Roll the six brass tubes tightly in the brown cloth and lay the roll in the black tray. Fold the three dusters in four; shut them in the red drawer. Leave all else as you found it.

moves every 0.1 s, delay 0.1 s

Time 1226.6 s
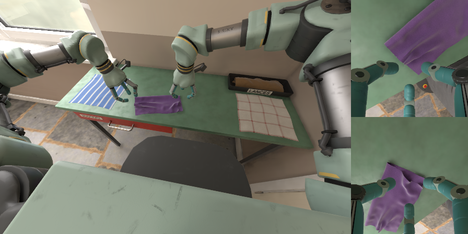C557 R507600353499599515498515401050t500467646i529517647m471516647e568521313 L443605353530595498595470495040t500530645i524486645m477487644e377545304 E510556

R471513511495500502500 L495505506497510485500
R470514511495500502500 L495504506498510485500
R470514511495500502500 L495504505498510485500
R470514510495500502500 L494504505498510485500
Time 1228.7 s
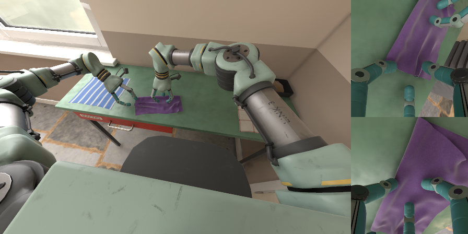C557 R482619362494600501498501400039t500473647i524514647m476513647e538543317 L441618358563574478570433475043t500529647i526485647m475485647e380558306 E510556

R527468490500504503500t500503500i497498500m503499500 L503490498501487504500t500491497i490506496m510506496
R533473487500508505500t500509497i490494495m510494495 L503488498501485504500t500498500i498501500m502501500
R537481484499512508500t500500501i502501501m498501501 L503488498501485504500t500492498i491505497m509505497
R540487482499515509500m498501501 L502488498500484504500t500503501i502498502m497498502
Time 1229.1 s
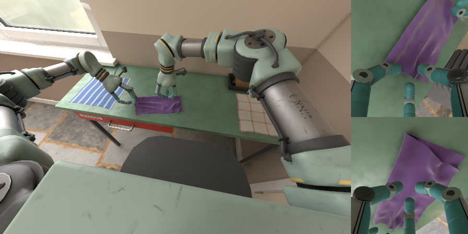C557 R489610360492600501495501400020t500481646i515509646m484509645e549536317 L442615359563577486575436484028t500522645i519489645m481489645e377557303 E510556

R541490481499516511500 L502489498501484505500
R542492481499517511500t500498501 L503488498501484504500
R539493482499515510500 L506489497501486504500i502499501
R532494485499513509500 L510491496500488503500
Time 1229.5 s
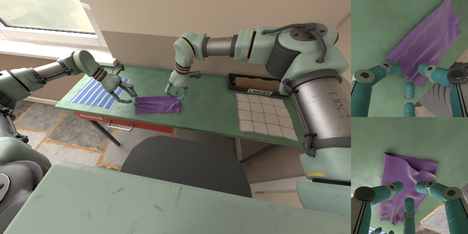C557 R501607355482598503478499402023t500480646i517510646m483510646e570533316 L442612359560580497580440497032t500525646i521488646m479488646e373555298 E510556

R523496489499509506500 L518494495500491503500e500495501
R513497493 L526498493500494502500e506497509
L534501492
L537504491
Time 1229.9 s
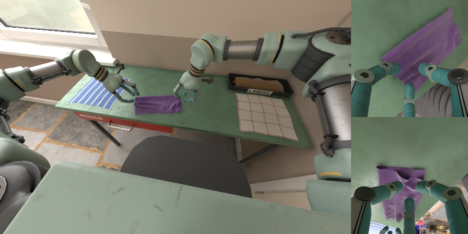C557 R509606351475597505467496406024t500480647i517510646m483510646e583534313 L446610358557582504582442507033t500525646i521487647m479488647e372553298 E510556

L534509491
L527517492
L518522494
L509524497
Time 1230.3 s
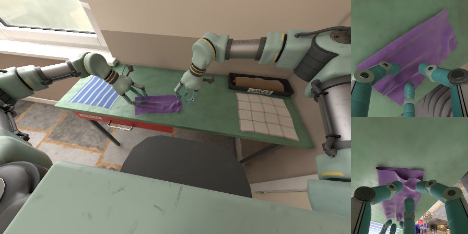C556 R514605348475597504467496406024t500480647i517510646m483510646e588534310 L460613353557582505582443508034t500525646i521487647m479488647e379554298 E510556

L504519498
hold
hold
hold
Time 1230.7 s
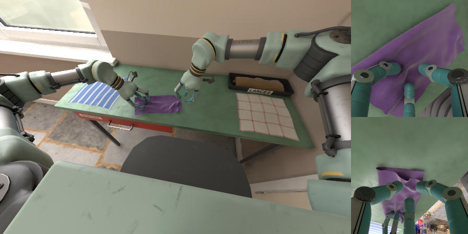C556 R514605348475597504467496406024t500480647i517510646m483510646e588534310 L463619352557582505582443508033t500525646i521488647m479488647e381557300 E510556

hold
L501499498t500504500i505497500m495497500
L502499496t500513500i514491500m486492500
L503498495t500518500i521487499m479487499
L503498495i522486499m478486499
